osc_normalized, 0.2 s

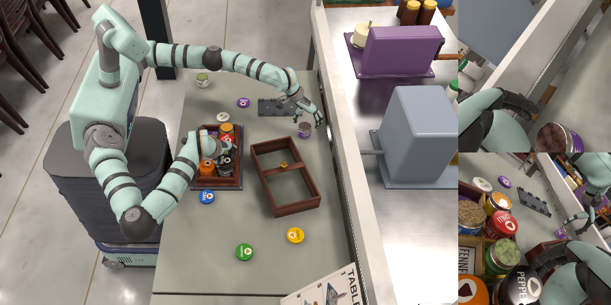R 469 -161 896, 0 1 -100, 71 71 0, 46, tips 13 10 105, 20 69 105, 5 68 105. L 766 35 873, 0 0 -100, -97 26 0, 68, tips 13 1 104, 20 -79 106, 5 -80 105. Base. Camera 565 -943 1873, -6 64 -77, 100 4 -5

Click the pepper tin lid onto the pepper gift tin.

[0.007, -0.008, -0.061, 0.014, 0.019, 0.000, 0.21, 0.000, 0.000, 0.000, 0.000, 0.000, 0.000, 0.000, 0.000, 0.000, 0.000, 0.000, 0.000, 0.000, 0.000, 0.000, -0.68, 0.000, 0.000, 0.000, 0.000, 0.000, 0.000, 0.000, 0.000, 0.000, 0.000, 0.000, 0.000]
